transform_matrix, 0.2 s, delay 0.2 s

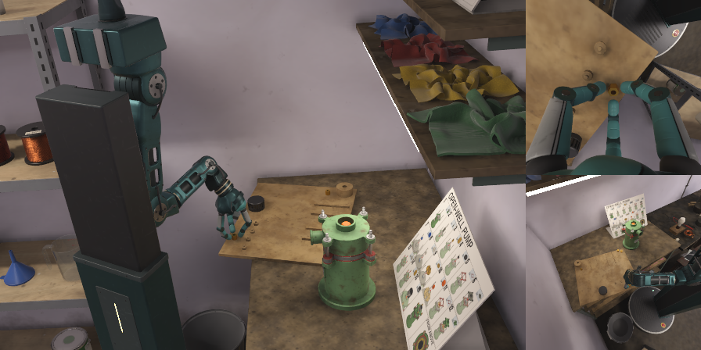R 294 -74 37, 0 1 -100, -23 97 1, 27, tips 0 -22 152, 19 11 152, -19 11 152. Base. Camera -928 -946 1041, 75 46 -47, 48 -87 -8
matrix: -0.973 -0.232 -0.004 0.294 -0.232 0.973 0.006 -0.074 0.002 0.007 -1.000 0.037; gripper: 0.027; thumb: 0.000 -0.022 0.152; index: 0.019 0.011 0.152; middle: -0.019 0.011 0.152
base: 0.000 0.000 0.000

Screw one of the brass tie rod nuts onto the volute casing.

matrix: -0.973 -0.232 -0.003 0.295 -0.232 0.973 0.006 -0.074 0.002 0.007 -1.000 0.027; index: 0.018 0.010 0.152
